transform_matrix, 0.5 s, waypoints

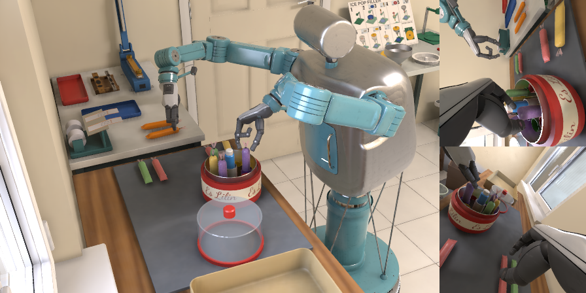R 604 -197 177, -3 3 -100, 44 90 2, 19, tips 15 23 124, 16 70 125, 6 44 74. L 451 34 170, 41 47 -78, -77 64 -2, 14, tips 15 -27 125, 15 -69 125, 6 -44 68. Base. Camera 1002 1188 928, -32 -80 -51, -92 40 -4
right matrix: -0.895 0.445 -0.026 0.604 0.444 0.895 0.033 -0.197 0.038 0.018 -0.999 0.177; gripper: 0.019; thumb: 0.015 0.023 0.124; index: 0.016 0.070 0.125; middle: 0.006 0.044 0.074
left matrix: -0.488 -0.771 0.411 0.451 -0.610 0.637 0.471 0.034 -0.625 -0.021 -0.781 0.170; gripper: 0.014; thumb: 0.015 -0.027 0.125; index: 0.015 -0.069 0.125; middle: 0.006 -0.044 0.068
base: 0.000 0.000 0.000

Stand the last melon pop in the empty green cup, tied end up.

right matrix: -0.669 0.742 -0.034 0.644 0.738 0.669 0.082 -0.208 0.084 0.030 -0.996 0.142; index: 0.016 0.069 0.125
left matrix: -0.690 -0.628 0.360 0.464 -0.531 0.777 0.338 0.088 -0.492 0.042 -0.869 0.209; gripper: 0.016; thumb: 0.015 -0.025 0.125; index: 0.015 -0.068 0.125; middle: 0.006 -0.043 0.073
